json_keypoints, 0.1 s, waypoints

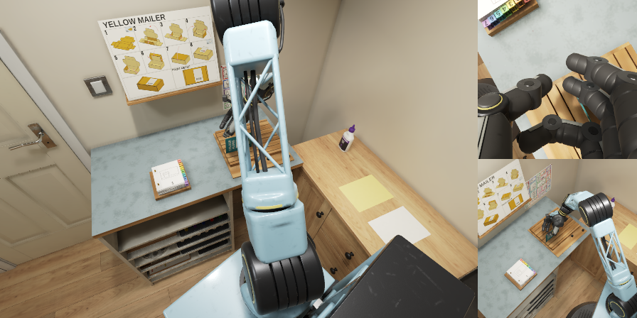R 642 -301 192, 32 41 -86, 66 -75 -11, 12, tips 0 -18 176, 30 19 178, 0 17 178, -30 -25 119. Camera 0 154 906, 51 -41 -76, -63 -78 0
{"arm": {"points": [603.7, -349.6, 294.9, 631.2, -288.8, 193.8, 652.2, -312.7, 190.2], "thumb": [0.0, -18.5, 175.5], "index": [30.3, 18.7, 178.2], "middle": [0.0, 16.8, 178.1], "ring": [-30.3, -25.1, 119.0]}}

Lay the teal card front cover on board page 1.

{"arm": {"points": [601.2, -373.3, 294.9, 621.7, -318.4, 189.0, 646.1, -339.2, 187.8], "thumb": [0.0, -18.2, 175.5], "index": [30.3, 18.4, 178.1], "middle": [0.0, 16.7, 178.1], "ring": [-30.3, -25.4, 119.5]}}
